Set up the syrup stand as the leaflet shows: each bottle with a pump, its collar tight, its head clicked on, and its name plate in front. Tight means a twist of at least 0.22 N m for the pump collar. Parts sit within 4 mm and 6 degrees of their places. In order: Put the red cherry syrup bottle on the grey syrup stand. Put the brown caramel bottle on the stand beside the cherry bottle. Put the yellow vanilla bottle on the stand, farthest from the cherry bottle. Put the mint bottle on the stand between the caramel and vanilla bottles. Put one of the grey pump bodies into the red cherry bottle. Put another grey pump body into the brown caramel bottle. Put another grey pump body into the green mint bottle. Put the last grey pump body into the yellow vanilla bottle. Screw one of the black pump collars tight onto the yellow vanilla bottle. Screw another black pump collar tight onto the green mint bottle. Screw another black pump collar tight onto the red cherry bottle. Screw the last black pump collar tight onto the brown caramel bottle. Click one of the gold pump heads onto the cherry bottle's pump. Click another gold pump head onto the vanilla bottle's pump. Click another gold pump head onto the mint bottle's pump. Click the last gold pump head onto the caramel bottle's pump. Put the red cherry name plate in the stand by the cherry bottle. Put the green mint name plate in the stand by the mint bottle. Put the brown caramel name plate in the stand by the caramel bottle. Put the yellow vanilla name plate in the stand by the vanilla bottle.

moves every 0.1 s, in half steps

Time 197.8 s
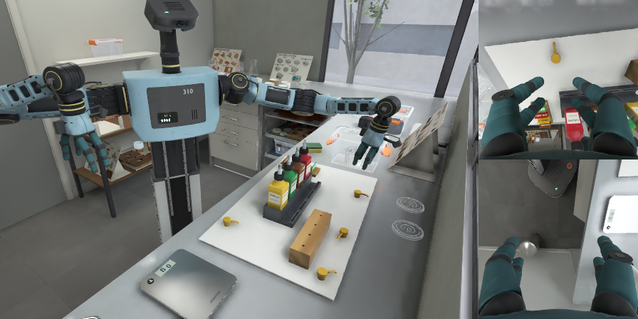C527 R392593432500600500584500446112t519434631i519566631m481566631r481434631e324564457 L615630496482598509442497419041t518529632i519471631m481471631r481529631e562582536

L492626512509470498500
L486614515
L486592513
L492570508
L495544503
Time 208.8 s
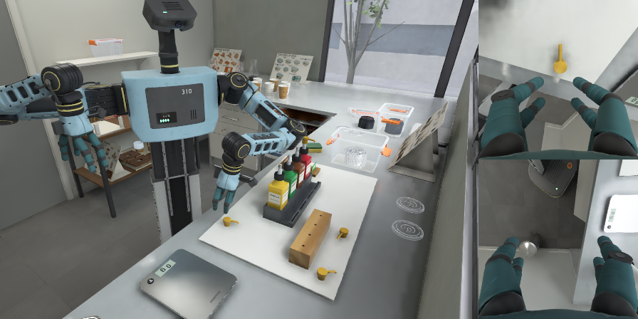C527 R391593432500600500584500446112t519434631i519566631m481566631r481434631e324564457 L484647453480598506478501402042t519529631i519471631m481471631r481529631e546605507

L491550502
L499526504498498499500
hold
hold
hold
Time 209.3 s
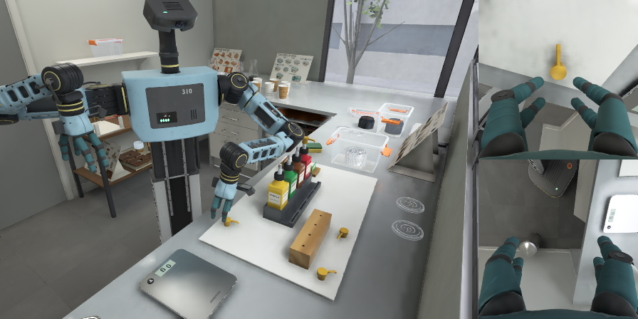C527 R392593432500600500584500446112t519434631i519566631m481566631r481434631e324564457 L483653453480598504479500402042t519529631i519471631m481471631r481529631e545607508

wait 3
L501500504
hold
L501500502
L501500502
hold
hold
L501512502t500496500i500505500m500505500r500495500
L504524501
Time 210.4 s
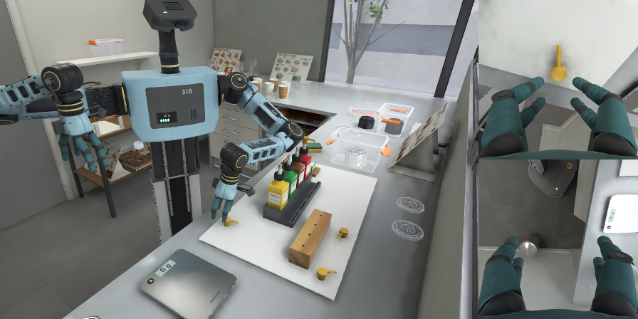C527 R391593432500600500584500446112t519434631i519566631m481566631r481434631e324564457 L484654453480598504479500402038t519527631i519473631m481473631r481527631e545607508

L502530501t500496500m500504500r500496500
L502530501t500494499i500509498m500510498r500490498
L501520502t500500501i500501500m500501500r500499500
Lt500494498i500510497m500510497r500490497
Lt500501501i500497501m500497501r500504501
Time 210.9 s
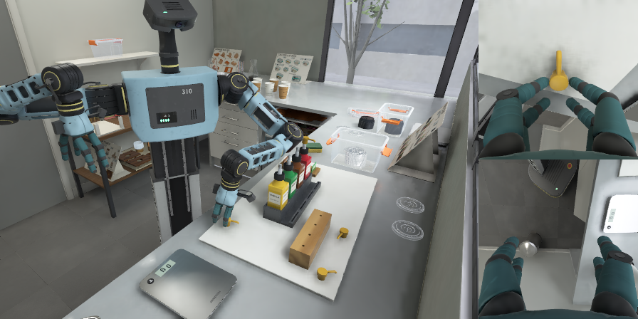C527 R392593432500600500584500446112t519434631i519566631m481566631r481434631e324564457 L484659453480598504479500402025t519522630i519480630m481481630r481519630e544608509

Lt500495500i500503501m500504501r500496501
Lt500502501i500497502
hold
Li500498500m500505500r500495500
Lm500505500r500495500
